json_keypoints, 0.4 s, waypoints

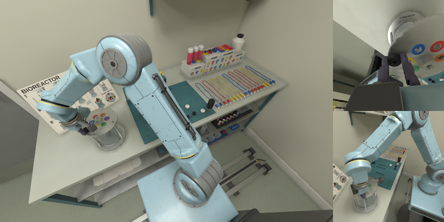R 442 349 191, 1 0 -100, 83 -56 0, 24. Base. Camera 8 151 710, 56 -28 -78, -45 -90 0
{"arm": {"points": [441.1, 349.2, 311.3, 423.4, 361.8, 191.2, 460.0, 337.0, 191.3]}, "base": [0.0, 0.0, 0.000]}

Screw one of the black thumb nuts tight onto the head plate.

{"arm": {"points": [450.3, 354.3, 311.2, 449.8, 364.4, 191.2, 451.1, 344.0, 191.2]}, "base": [0.0, -0.3, 0.000]}
